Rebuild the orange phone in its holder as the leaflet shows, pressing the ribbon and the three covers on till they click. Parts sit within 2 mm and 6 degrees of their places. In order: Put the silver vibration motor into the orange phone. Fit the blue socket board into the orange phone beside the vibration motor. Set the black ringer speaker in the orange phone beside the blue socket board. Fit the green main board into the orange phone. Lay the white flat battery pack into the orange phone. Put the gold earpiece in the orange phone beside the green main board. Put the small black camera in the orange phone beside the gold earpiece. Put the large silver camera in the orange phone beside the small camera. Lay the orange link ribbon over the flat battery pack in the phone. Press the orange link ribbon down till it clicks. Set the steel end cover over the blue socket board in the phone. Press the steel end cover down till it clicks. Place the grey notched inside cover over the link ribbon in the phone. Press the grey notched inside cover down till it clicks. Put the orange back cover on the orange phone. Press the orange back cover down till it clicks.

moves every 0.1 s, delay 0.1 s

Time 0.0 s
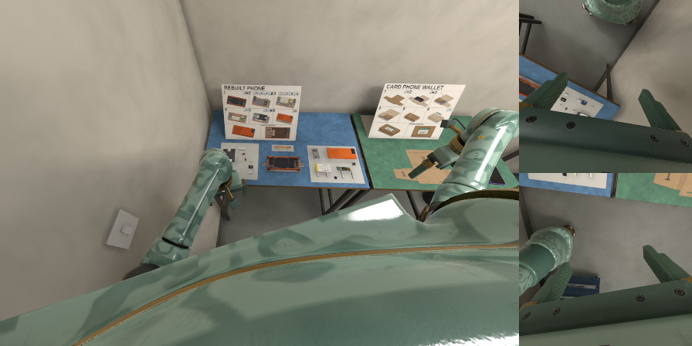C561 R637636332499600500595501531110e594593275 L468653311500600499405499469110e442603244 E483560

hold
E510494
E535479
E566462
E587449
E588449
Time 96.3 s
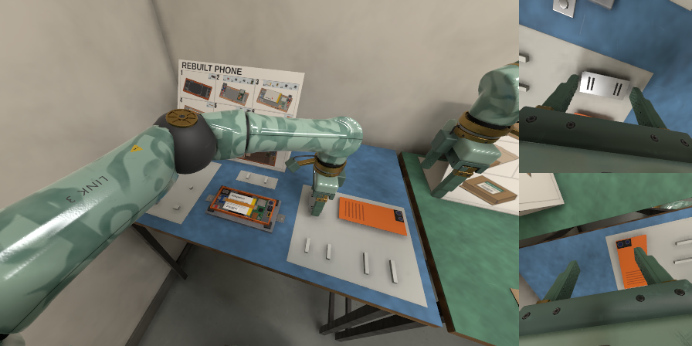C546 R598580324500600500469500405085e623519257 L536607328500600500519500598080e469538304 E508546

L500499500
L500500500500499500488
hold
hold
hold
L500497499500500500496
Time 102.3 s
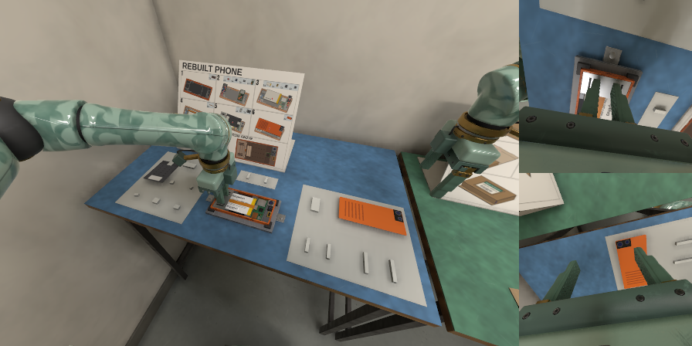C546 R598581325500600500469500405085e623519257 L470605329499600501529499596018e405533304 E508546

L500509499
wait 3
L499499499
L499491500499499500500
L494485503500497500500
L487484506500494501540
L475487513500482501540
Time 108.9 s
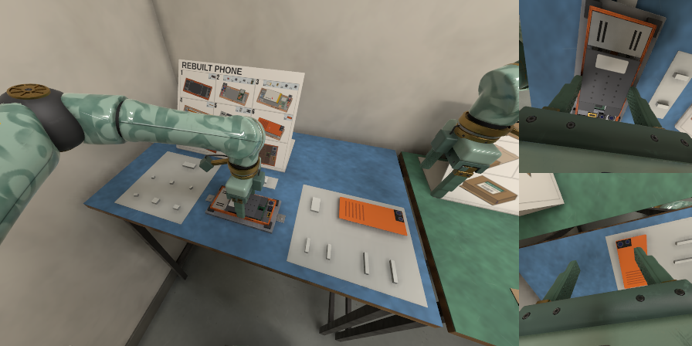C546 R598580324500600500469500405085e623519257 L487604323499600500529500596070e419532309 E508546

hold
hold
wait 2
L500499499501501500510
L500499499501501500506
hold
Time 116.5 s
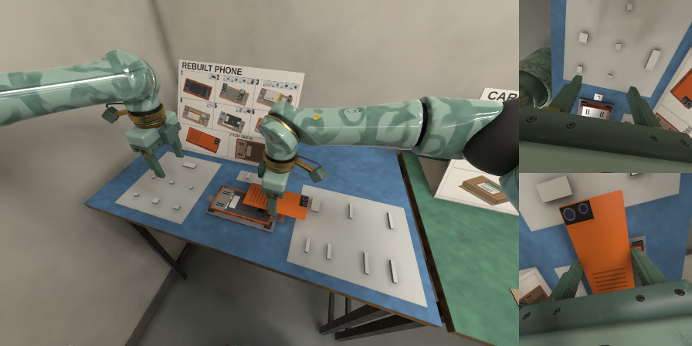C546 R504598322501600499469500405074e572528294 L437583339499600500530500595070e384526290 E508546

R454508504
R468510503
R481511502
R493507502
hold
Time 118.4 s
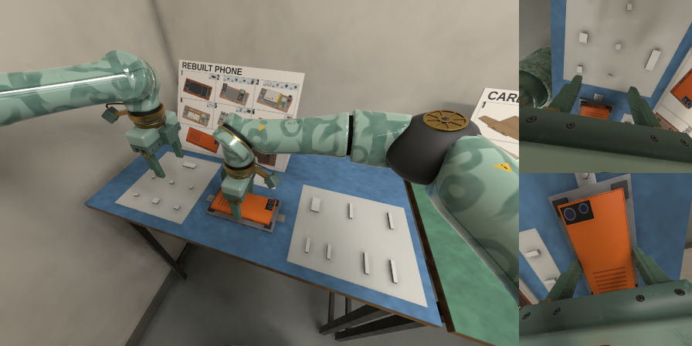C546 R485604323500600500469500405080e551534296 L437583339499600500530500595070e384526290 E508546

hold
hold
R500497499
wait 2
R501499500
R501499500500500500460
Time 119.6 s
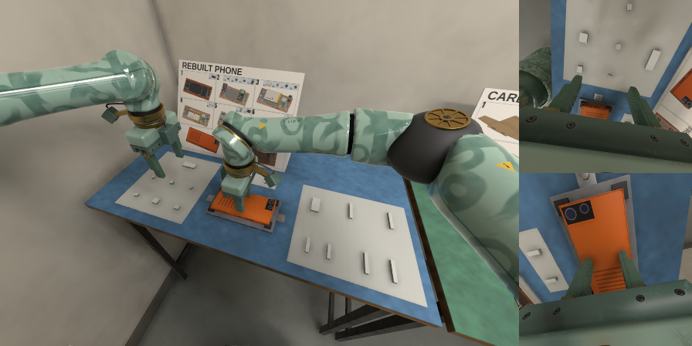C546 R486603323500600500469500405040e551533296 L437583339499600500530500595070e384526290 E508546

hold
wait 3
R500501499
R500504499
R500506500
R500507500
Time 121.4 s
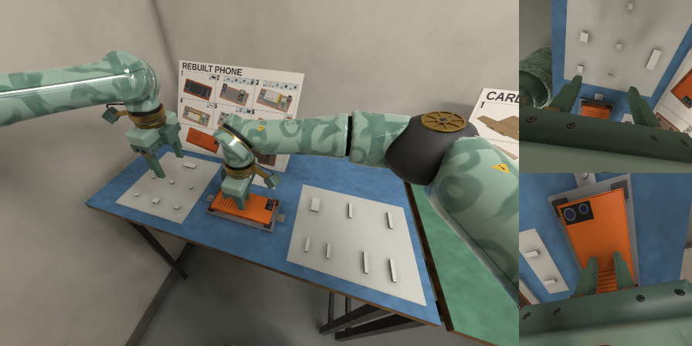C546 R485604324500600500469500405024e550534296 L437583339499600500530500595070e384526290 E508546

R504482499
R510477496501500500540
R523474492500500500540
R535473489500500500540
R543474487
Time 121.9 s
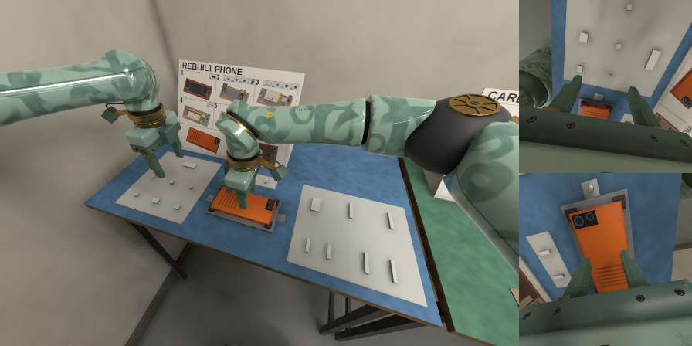C546 R490596322500600500469500405061e556528296 L437583339499600500530500595070e384526290 E508546

R546478485
R547481484
R547483484
R543487486
R537490488
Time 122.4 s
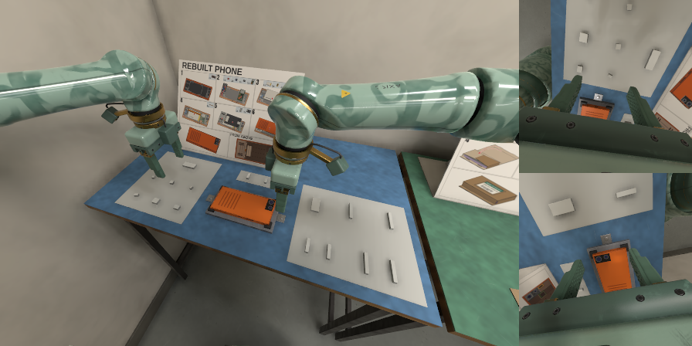C546 R513585315500600501469501405070e581519291 L437583339499600500530500595070e384526290 E508546

R527495491
R518498494
R509500497
hold
R501500499
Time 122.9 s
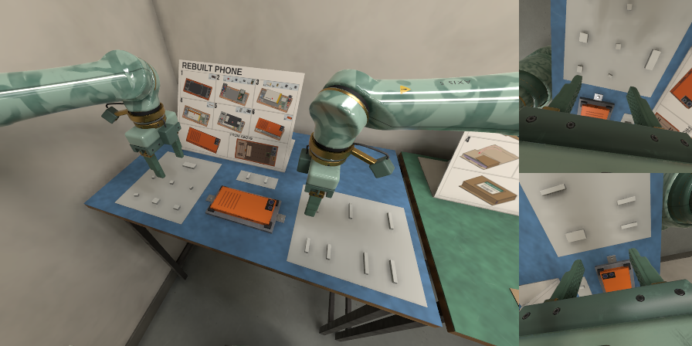C546 R526582311500600500469500405070e593517285 L437583339499600500530500595070e384526290 E508546

R500500499
hold
hold
hold
hold
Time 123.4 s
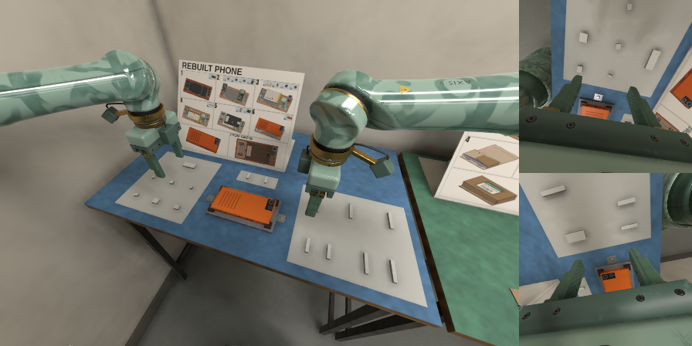C546 R526582311500600500469500405070e593517285 L437583339499600500530500595070e384526290 E508546

hold
hold
hold
hold
hold
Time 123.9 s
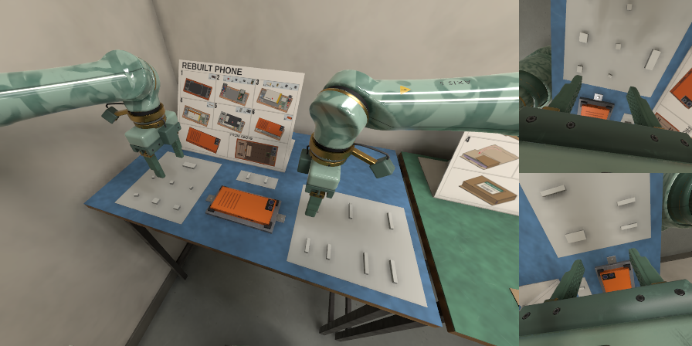C546 R526582311500600500469500405070e593517285 L437583339499600500530500595070e384526290 E508546

done
